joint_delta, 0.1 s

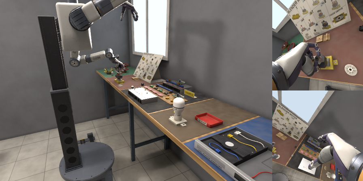R joints 117 13 -78 104 -97 102 -90, 449 47 1373, 0 0 -100, 100 0 0, 96, tips 15 -12 123, 21 106 124, 4 106 125, -13 107 122, -28 104 102. L joints -10 30 -10 122 1 -77 46, 432 304 913, 0 1 -100, -92 -39 -1, 4, tips 7 -33 107, 29 -59 109, 6 -44 70, -10 -41 62, -21 -41 55. Torso joints 846. Camera -48 -1209 1237, 38 87 -31, 91 -40 -3

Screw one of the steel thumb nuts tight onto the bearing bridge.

L500500500499501500499503t498501500i501496500m500500500r500500499l500500500
